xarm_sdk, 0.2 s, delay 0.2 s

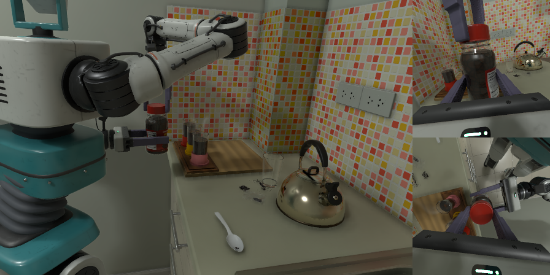R 391 -71 232, 1 0 -100, -38 93 0, 64. L 405 -87 129, 74 -67 0, -67 -74 0, 76. Base. Camera -332 -654 437, 84 45 -32, 48 -87 5
right.set_servo_cartesian([390.9, -71.1, 231.5, -179.8, 0.2, -157.9])
right.set_gripper_position(425)
left.set_servo_cartesian([404.7, -86.5, 129.2, -57.4, -89.9, -165.0])
left.set_gripper_position(506)
base.move(0.0, 0.0, 0.0)

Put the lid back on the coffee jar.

right.set_servo_cartesian([391.2, -71.0, 229.5, -179.8, 0.3, -157.9])
right.set_gripper_position(361)
left.set_servo_cartesian([405.0, -86.3, 128.2, -110.1, -89.9, -112.2])
left.set_gripper_position(440)
base.move(0.2, 0.0, 0.0)
